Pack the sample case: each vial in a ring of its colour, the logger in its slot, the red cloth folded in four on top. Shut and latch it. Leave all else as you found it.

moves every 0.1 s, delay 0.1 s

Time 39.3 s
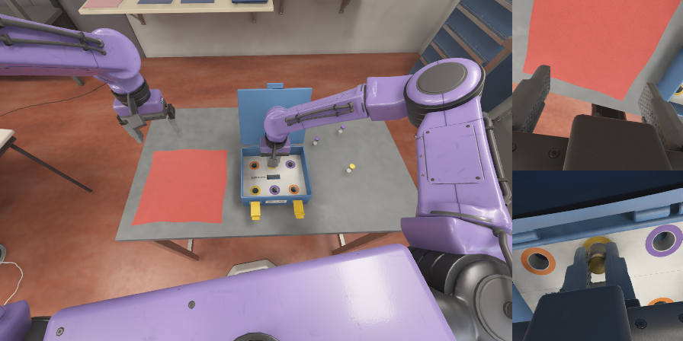C560 R516660349500600500600500504018e577557318 L435608338500600500598500518094e425511266 E490560

hold
hold
R500500500
R501493501
R502482501e508492496
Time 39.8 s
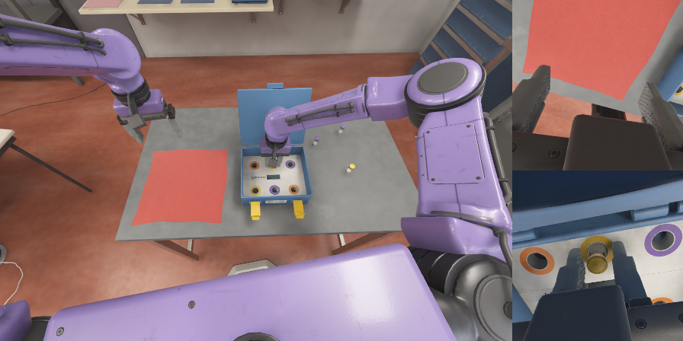C560 R516660349500600500600500504031e577556318 L435608338500600500598500518094e425511266 E490560

R509470502500498500500e517487492
R518463503501495501500e526485488
R526465505501489501500e533487485
R530473506502483502500
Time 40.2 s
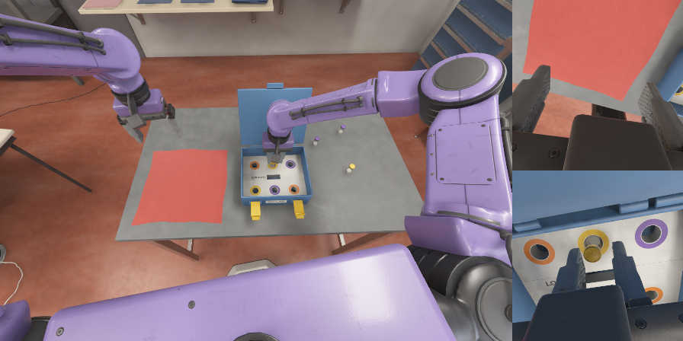C560 R518652349500600500600500506031e582553316 L435608338500600500598500518094e425511266 E490560

R533483507502478503519
R537491508502475503500
R540495509502474503500
R543498509503474503500e539513479
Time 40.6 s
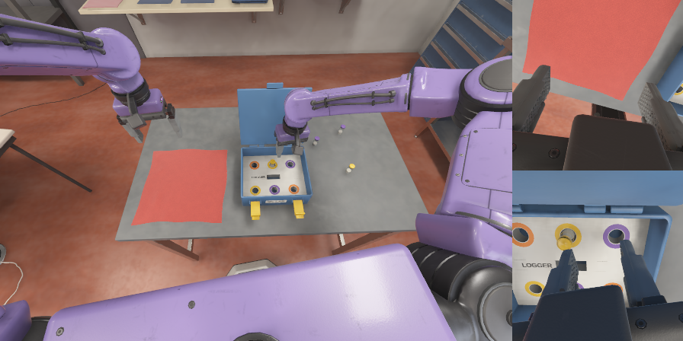C560 R528645352496600502596503526050e593552311 L435608338500600500598500518094e425511266 E490560

R544499509503475504500e539516477
R544500509503475504500e536518477
R542500512502475504500e530517479
R539500515503474503500
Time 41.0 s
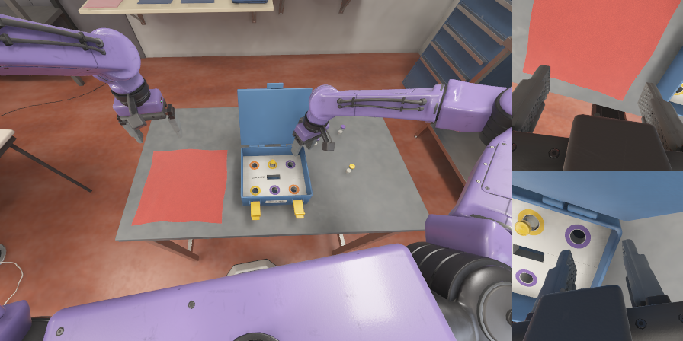C560 R543645355490599503583506556050e608558302 L435608338500600500598500518094e425511266 E490560

R534501519503474503500
R528500523503474503500
R523500527503475503500
R518500531503475503500
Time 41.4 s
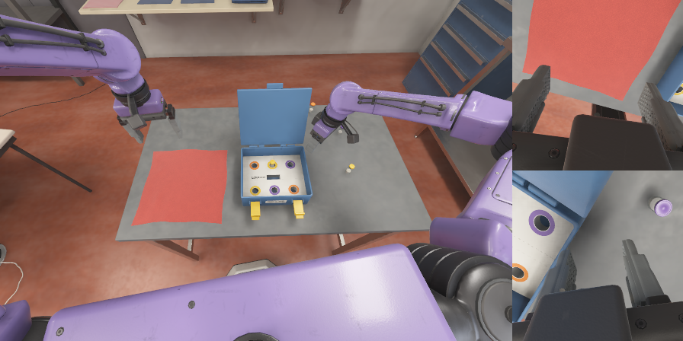C560 R553645360486599503566507575050e612561299 L435608338500600500598500518094e425511266 E490560

R513500535503475503500
R507500539503474504500
R503500541503474504500
R499499543503474504500
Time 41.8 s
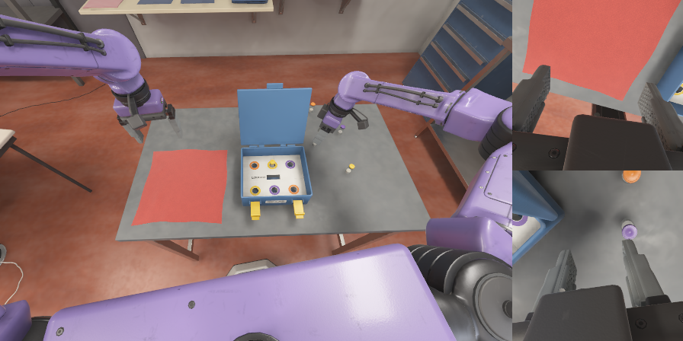C560 R558645371482598501543507590050e609563302 L435608338500600500598500518094e425511266 E490560

R497500541503475504500e469517524
R495501537503475503500
R493503532504475504500
R489505528504474504500
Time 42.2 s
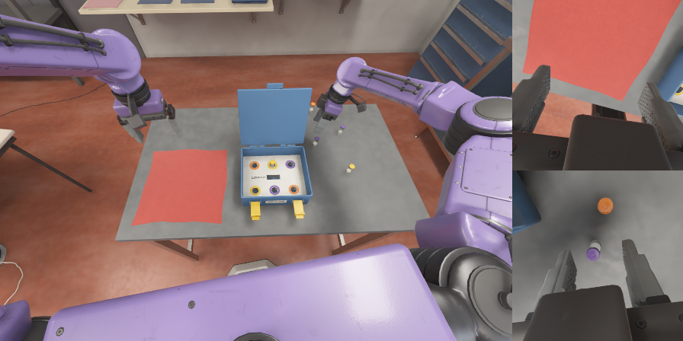C560 R558645384478597498515506599050e599568310 L435608338500600500598500518094e425511266 E490560

R484509519504475504500
R478513506503475503500
R476515495503478502500
R478514489502482502500
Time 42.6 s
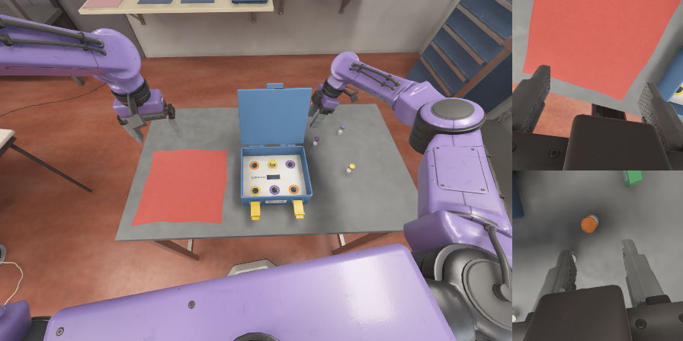C560 R553647391474596494487503599050e589573315 L435608338500600500598500518094e425511266 E490560

R484510490502488502500
hold
hold
hold
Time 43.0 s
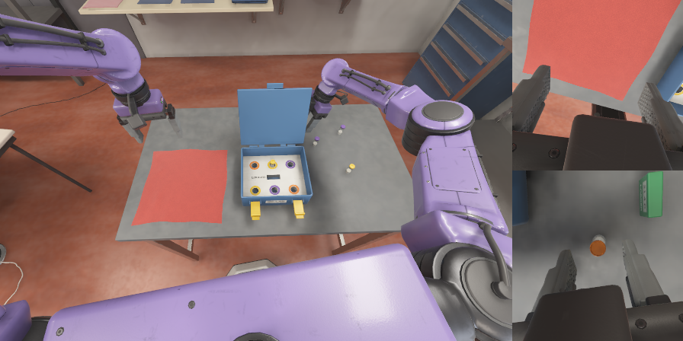C560 R547651388474596492471500596050e588575316 L435608338500600500598500518094e425511266 E490560

hold
R499508499
R499515499
R500522499
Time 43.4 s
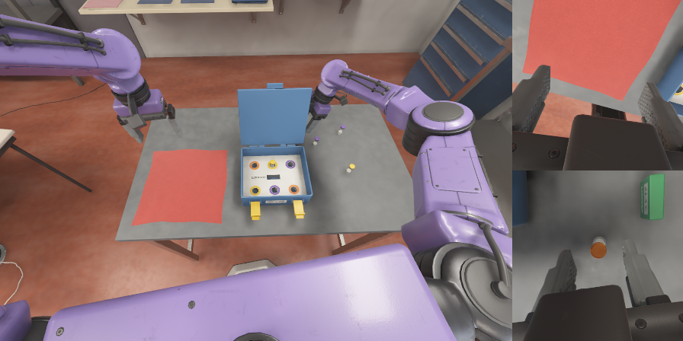C560 R547653388473596492470500596050e587576316 L435608338500600500598500518094e425511266 E490560

R500523500
R500522500
R500519499
R500512500
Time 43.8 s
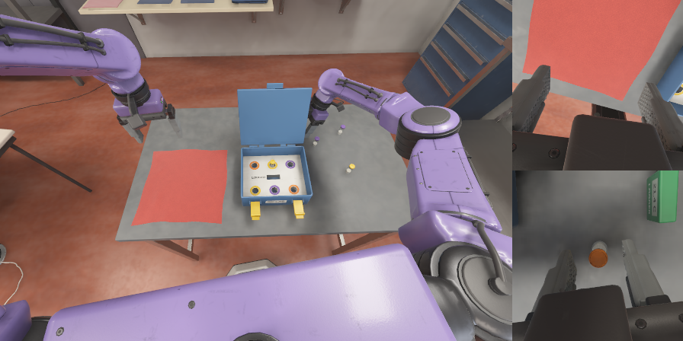C560 R547659387473596492470500596050e585578316 L435608338500600500598500518094e425511266 E490560

hold
hold
R500500500500500500462
hold
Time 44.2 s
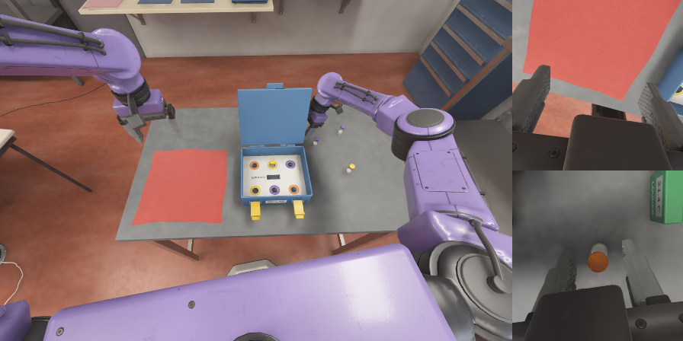C560 R547662388473596492470500596048e584580317 L435608338500600500598500518094e425511266 E490560

hold
hold
R500498499
R502489497500500500493
R505478494500501500504e519487493
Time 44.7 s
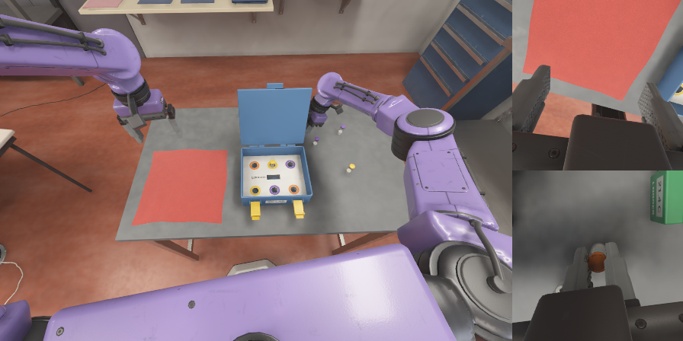C560 R547662387473596492470500595018e584580316 L435608338500600500598500518094e425511266 E490560

R511467487500506500500e534480487
R517462479500511500500
R523459471500518500500
R527460463499521500500
